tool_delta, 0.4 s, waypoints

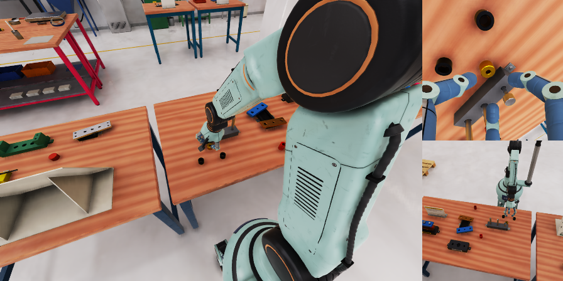R -8 546 434, -14 94 30, -50 -33 80, 45, tips 0 -31 147, 26 15 147, -26 15 146. Base. Head -20 52. Camera 658, 0 78 62, 100 0 0

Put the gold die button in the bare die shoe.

R481514544505498530501t500500500i501500500m499500500
